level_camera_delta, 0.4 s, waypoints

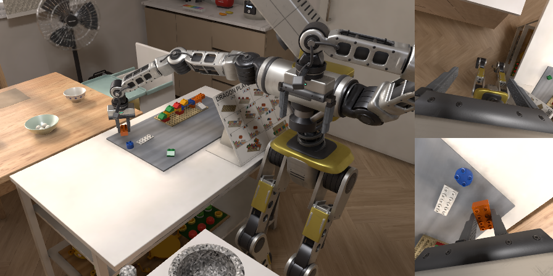R -379 867 1511, -3 99 14, -98 0 -20, 31. L 235 478 869, 0 100 0, -73 0 68, 110. Base. Camera 924, -1 52 85, 100 1 0

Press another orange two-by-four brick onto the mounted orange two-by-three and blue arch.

R570463570499522500469 L500500500 B500500500
